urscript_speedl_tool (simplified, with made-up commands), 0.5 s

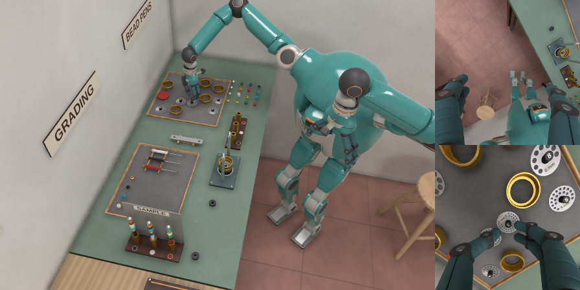R -111 1168 1346, 0 100 0, 64 0 -77, 21, tips 0 -20 145, 12 19 146, -12 18 146. L 335 777 679, 0 100 0, -65 0 76, 126, tips 0 75 145, 12 -74 147, -12 -74 147. Base. Camera 1222, 1 75 66, 100 -2 0

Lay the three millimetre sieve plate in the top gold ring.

right: speedl(in_tool([0.000, 0.002, 0.063, 0.00, 0.00, 0.00]), a=5)
right: rq_move(212)
right: set_thumb([0.000, 0.000, 0.000])
right: set_index([0.000, 0.000, 0.000])
right: set_middle([0.000, 0.000, 0.000])
left: speedl(in_tool([0.000, 0.000, 0.000, 0.00, 0.00, 0.00]), a=5)
left: rq_move(0)
left: set_thumb([0.000, 0.000, 0.000])
left: set_index([0.000, 0.000, 0.000])
left: set_middle([0.000, 0.000, 0.000])
set_base([0.000, 0.000, 0.000])
